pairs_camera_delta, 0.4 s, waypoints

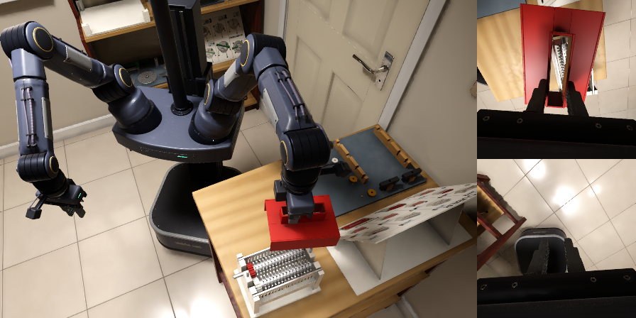R -479 157 985, 3 62 79, -99 -11 12, 24. L 121 120 756, 3 61 79, 7 79 -61, 27. Base. Camera 969, -3 -62 -79

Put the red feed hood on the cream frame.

R: position x=+0 y=+0 z=+0 | L: position x=-41 y=+58 z=-27 rotation rx=-0.6 ry=-9.4 rz=-11.8 grip=-27 | base forward=+0 left=+0 turn_left=+0.0
